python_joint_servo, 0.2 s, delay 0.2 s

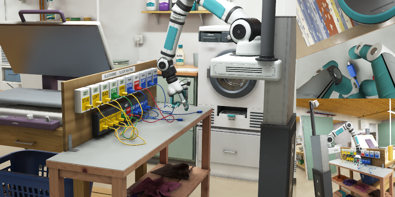R joints 20 51 109 -20 43 -16, 402 -188 76, -41 -10 -91, 88 21 -42, 39, tips 0 28 101, 19 -6 147, 16 22 108, -16 22 108, -19 -6 147. Torso joints 831. Base. Camera -346 2102 562, 38 -91 -18, -92 -38 0
arm.servo_j([0.354, 0.895, 1.902, -0.348, 0.745, -0.280])
arm.gripper.move(0.039)
arm.move_thumb(0.000, 0.028, 0.101)
arm.move_index(0.019, -0.006, 0.147)
arm.move_middle(0.016, 0.022, 0.108)
arm.move_ring(-0.016, 0.022, 0.108)
arm.move_little(-0.019, -0.006, 0.147)
torso.move(0.831)
base.move(0.000, 0.000, 0.000)

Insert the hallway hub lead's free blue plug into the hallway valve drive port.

arm.servo_j([0.356, 1.004, 1.741, -0.263, 0.807, -0.241])
arm.move_thumb(0.000, 0.028, 0.100)
